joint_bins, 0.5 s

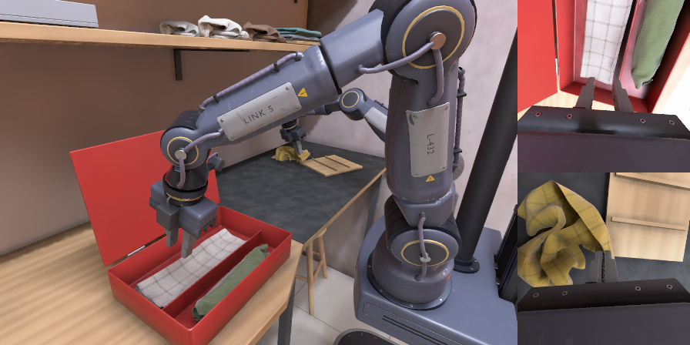R joints 14 63 10 33 -49 94 99, 605 -430 62, -25 -33 -91, -95 27 16, 2. L joints 18 9 -14 99 -5 50 -119, 423 439 139, 26 -5 -96, -96 -5 -26, 27. Torso joints 442. Base. Camera 56 736 471, 51 -77 -38, -83 -56 2

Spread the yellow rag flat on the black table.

133 75 150 210 133 110 145 0 119 110 133 139 137 146 156 70 128 128 128 128
